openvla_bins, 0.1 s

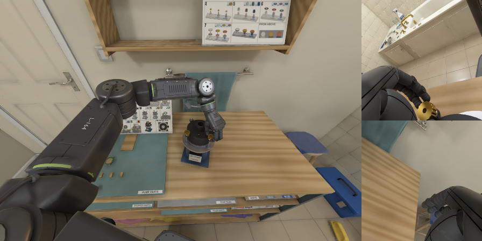R 478 76 265, 0 74 67, 31 -64 71, 81, tips 13 -10 103, 18 89 104, 3 90 105, -11 90 102, -24 88 86. L 128 67 510, 0 74 67, -55 -56 62, 23, tips 13 -21 104, 20 -57 105, 5 -56 104, -8 -34 47, -18 -35 43. Base. Head 18 42. Camera 617, 0 -74 -67

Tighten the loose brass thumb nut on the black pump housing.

128 128 128 128 128 128 255 128 128 128 128 128 128 128 128 128 128 128 128 128 128 128 128 128 129 129 106 108 70 128 128 128 128 128 128 128 128 128 128 128 128 128 128 128 128 128 128 128 128
